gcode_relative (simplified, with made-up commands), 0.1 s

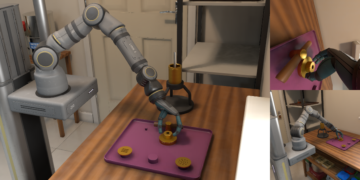R 593 -74 39, -1 -49 -87, 100 -2 0, 42, tips 13 12 105, 18 67 105, 3 66 105. Base. Camera 856 -967 636, -36 84 -42, 93 37 -5

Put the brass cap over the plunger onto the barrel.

G91 G1 X0.0 Y0.0 Z0.0 A0.0 B0.0 C0.0 S42.1
